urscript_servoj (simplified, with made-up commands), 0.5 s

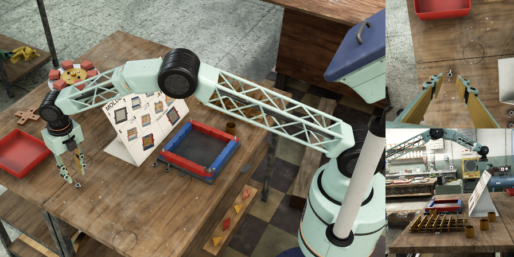R joints -25 62 56 0 64 38, 961 431 86, -2 -1 -100, -22 -97 1, 45. Torso joints 165. Base. Camera -54 1171 1403, 39 -62 -68, -85 -53 0
servoj([-0.4323, 1.0782, 0.9710, 0.0027, 1.1114, 0.6551])
rq_move(190)
set_torso([0.165])
set_base([0.000, 0.000, 0.0000])

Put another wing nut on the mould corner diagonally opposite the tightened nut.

servoj([-0.4314, 1.0777, 1.0036, 0.0053, 1.0579, 0.6528])
set_base([0.000, 0.000, -0.0004])
